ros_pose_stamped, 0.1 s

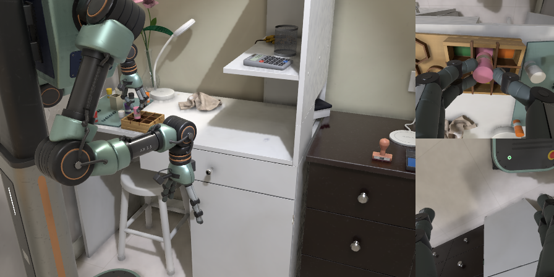R 204 -260 762, 0 0 -100, 0 100 0, 126, tips 0 -75 146, 12 74 147, -12 74 147. L 408 308 847, 11 5 -99, -42 91 0, 18, tips 0 18 145, 12 -17 146, -12 -17 146. Base. Camera -393 -1102 1462, 57 70 -43, 77 -64 -2
right_pose: {position: {x: 0.2036, y: -0.2602, z: 0.7624}, orientation: {x: 0.000, y: -1.000, z: 0.000, w: 0.000}}
right_gripper: {position: 0.1261}
right_thumb: {thumb_x: 0.0000, thumb_y: -0.0749, thumb_z: 0.1456}
right_index: {index_x: 0.0115, index_y: 0.0736, index_z: 0.1467}
right_middle: {middle_x: -0.0115, middle_y: 0.0736, middle_z: 0.1467}
left_pose: {position: {x: 0.4075, y: 0.3079, z: 0.8466}, orientation: {x: -0.214, y: 0.975, z: 0.011, w: 0.061}}
left_gripper: {position: 0.0177}
left_thumb: {thumb_x: 0.0000, thumb_y: 0.0178, thumb_z: 0.1448}
left_index: {index_x: 0.0115, index_y: -0.0165, index_z: 0.1461}
left_middle: {middle_x: -0.0115, middle_y: -0.0174, middle_z: 0.1461}
base: {forward: 0.0000, left: 0.0000, turn_left: 0.000}

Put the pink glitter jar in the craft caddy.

right_pose: {position: {x: 0.2037, y: -0.2600, z: 0.7624}, orientation: {x: 0.000, y: -1.000, z: 0.000, w: 0.000}}
left_pose: {position: {x: 0.4072, y: 0.3077, z: 0.8438}, orientation: {x: -0.214, y: 0.975, z: 0.010, w: 0.059}}
left_gripper: {position: 0.0033}
left_thumb: {thumb_x: 0.0000, thumb_y: 0.0077, thumb_z: 0.1409}
left_index: {index_x: 0.0115, index_y: -0.0086, index_z: 0.1436}
left_middle: {middle_x: -0.0115, middle_y: -0.0096, middle_z: 0.1433}
base: {forward: 0.0002, left: -0.0001, turn_left: 0.000}
